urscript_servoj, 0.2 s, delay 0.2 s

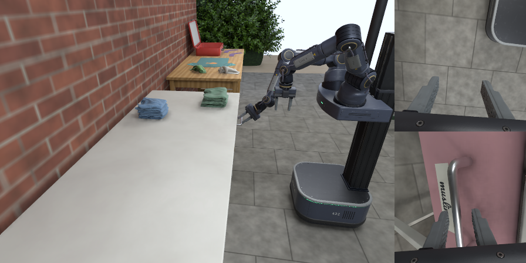R joints -11 89 6 71 -139 39 42, 661 3 705, 76 0 -65, 65 1 76, 32. L joints 35 37 41 110 -55 56 -51, 433 244 900, 0 -1 -100, -100 -3 0, 60. Torso joints 531. Base. Camera 639 1654 1457, 18 -87 -46, -98 -19 -3
servoj([-0.1897, 1.5545, 0.0987, 1.2452, -2.4205, 0.6892, 0.7417]) # right
rq_move(180) # right
servoj([0.6172, 0.6433, 0.7195, 1.9125, -0.9613, 0.9842, -0.8824]) # left
rq_move(115) # left
set_torso([0.531])
set_base([0.000, 0.000, 0.0000])

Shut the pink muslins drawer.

servoj([-0.2073, 1.4547, 0.1192, 1.4340, -2.4402, 0.7768, 0.7999]) # right
